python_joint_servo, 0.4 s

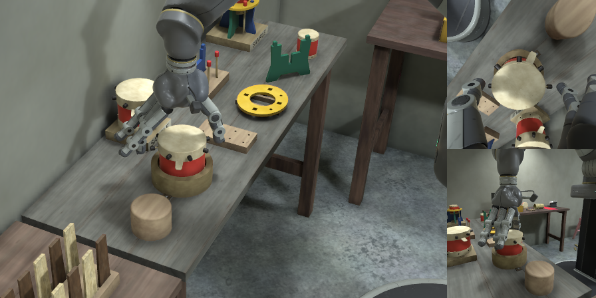R joints 6 48 15 88 -29 52 -36, 681 49 107, 2 1 -100, 80 60 2, 149, tips 0 -88 176, 30 125 157, 0 85 178, -30 122 159. Torso joints 685. Camera 208 1260 1021, 24 -78 -58, -95 -32 3
arm.servo_j([0.107, 0.846, 0.261, 1.528, -0.503, 0.912, -0.626])
arm.gripper.move(0.149)
arm.move_thumb(0.000, -0.088, 0.176)
arm.move_index(0.030, 0.125, 0.157)
arm.move_middle(0.000, 0.085, 0.178)
arm.move_ring(-0.030, 0.122, 0.159)
torso.move(0.685)

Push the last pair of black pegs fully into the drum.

arm.servo_j([0.112, 0.844, 0.265, 1.533, -0.506, 0.910, -0.642])
arm.gripper.move(0.141)
arm.move_thumb(0.000, -0.082, 0.177)
arm.move_index(0.030, 0.122, 0.159)
arm.move_middle(0.000, 0.077, 0.180)
arm.move_ring(-0.030, 0.123, 0.158)
